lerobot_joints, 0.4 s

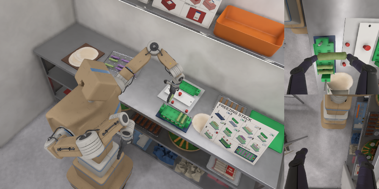R joints 136 -1 -103 107 -61 39 113, 283 -33 242, 0 0 -100, 0 100 0, 126, tips 0 -74 146, 0 74 147. L joints -19 128 4 104 -61 29 30, 319 515 177, 0 -1 -100, 0 100 -1, 77, tips 0 48 146, 0 -45 147. Torso joints 533. Base. Camera 555 -491 1414, -27 57 -78, 85 53 9
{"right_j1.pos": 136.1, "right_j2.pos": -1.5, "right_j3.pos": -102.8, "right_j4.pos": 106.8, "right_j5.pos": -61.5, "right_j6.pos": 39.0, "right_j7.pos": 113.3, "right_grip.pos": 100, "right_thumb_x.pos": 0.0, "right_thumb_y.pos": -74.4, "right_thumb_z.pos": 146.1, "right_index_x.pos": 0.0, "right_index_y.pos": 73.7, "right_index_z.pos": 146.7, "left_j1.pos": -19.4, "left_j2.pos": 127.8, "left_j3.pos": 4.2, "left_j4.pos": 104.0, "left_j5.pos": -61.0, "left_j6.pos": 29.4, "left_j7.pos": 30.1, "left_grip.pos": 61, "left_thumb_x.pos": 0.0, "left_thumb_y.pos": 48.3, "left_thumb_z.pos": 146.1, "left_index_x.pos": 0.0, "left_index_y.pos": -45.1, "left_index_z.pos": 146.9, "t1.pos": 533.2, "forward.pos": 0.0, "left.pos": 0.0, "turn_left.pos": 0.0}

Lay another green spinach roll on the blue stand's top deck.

{"right_j1.pos": 136.2, "right_j2.pos": -1.6, "right_j3.pos": -102.6, "right_j4.pos": 106.8, "right_j5.pos": -61.5, "right_j6.pos": 39.0, "right_j7.pos": 113.5, "right_grip.pos": 100, "right_thumb_x.pos": 0.0, "right_thumb_y.pos": -74.4, "right_thumb_z.pos": 146.1, "right_index_x.pos": 0.0, "right_index_y.pos": 73.6, "right_index_z.pos": 146.8, "left_j1.pos": -19.1, "left_j2.pos": 127.6, "left_j3.pos": 4.0, "left_j4.pos": 104.1, "left_j5.pos": -61.1, "left_j6.pos": 29.3, "left_j7.pos": 29.9, "left_grip.pos": 49, "left_thumb_x.pos": 0.0, "left_thumb_y.pos": 46.2, "left_thumb_z.pos": 146.1, "left_index_x.pos": 0.0, "left_index_y.pos": -42.0, "left_index_z.pos": 146.9, "t1.pos": 533.2, "forward.pos": 61.7, "left.pos": -28.2, "turn_left.pos": 0.1}
